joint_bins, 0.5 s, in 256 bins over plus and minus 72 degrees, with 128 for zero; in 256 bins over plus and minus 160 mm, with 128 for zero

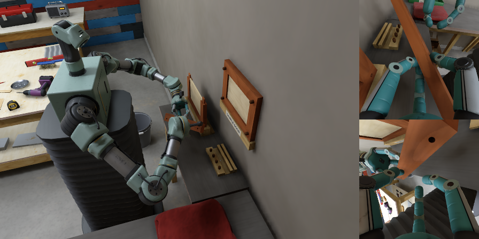R joints 50 38 -58 120 95 -76 -152, 436 -17 960, 12 69 -71, -43 -61 -66, 38, tips 0 -49 146, 13 8 146, -14 8 146. L joints 40 51 -62 101 137 -48 65, 452 93 920, 9 -93 -36, -76 -30 58, 11, tips 0 31 146, 5 -2 146, -5 -1 146. Torso joints 415. Base. Camera 366 -965 1841, 5 76 -65, 99 -11 -5

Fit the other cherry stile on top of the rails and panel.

135 127 122 132 124 122 179 51 128 143 129 134 132 131 122 132 131 150 151 134 141 124 106 134 50 128 128 128 128 128 128 128 128 128 128 128 128 128
